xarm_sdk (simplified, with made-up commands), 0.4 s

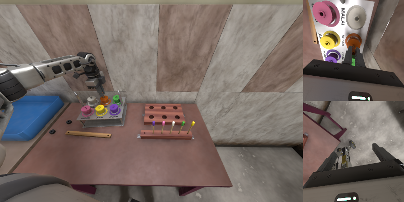R 270 -400 1053, 0 0 -100, -34 -94 0, 110. L 502 451 952, 1 -2 -100, 97 22 1, 10. Base. Camera 119 23 1340, 70 21 -68, 28 -96 0
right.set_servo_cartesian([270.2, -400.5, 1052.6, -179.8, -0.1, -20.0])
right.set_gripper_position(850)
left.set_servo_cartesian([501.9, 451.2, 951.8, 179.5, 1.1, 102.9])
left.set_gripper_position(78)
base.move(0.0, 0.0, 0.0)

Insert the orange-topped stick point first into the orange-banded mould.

right.set_servo_cartesian([270.4, -400.2, 1052.7, -179.8, -0.1, -20.0])
left.set_servo_cartesian([502.0, 451.1, 949.6, 180.0, 1.1, 102.9])
left.set_gripper_position(222)
